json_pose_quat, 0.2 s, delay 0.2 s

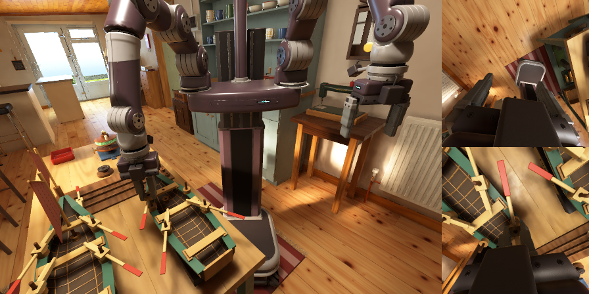R 439 -291 152, 0 0 -100, 22 -97 0, 21. L 404 288 309, 0 0 -100, 0 -100 0, 94. Base. Camera 872 -42 519, -89 -7 -46, -4 100 -6
{"right": {"position": [0.439, -0.291, 0.152], "rotation": [0.001, -0.994, -0.112, -0.002], "gripper": 0.021}, "left": {"position": [0.404, 0.288, 0.309], "rotation": [0.000, 1.000, 0.000, -0.001], "gripper": 0.094}, "base": [0.000, 0.000, 0.000]}

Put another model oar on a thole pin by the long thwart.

{"right": {"position": [0.439, -0.291, 0.137], "gripper": 0.013}}
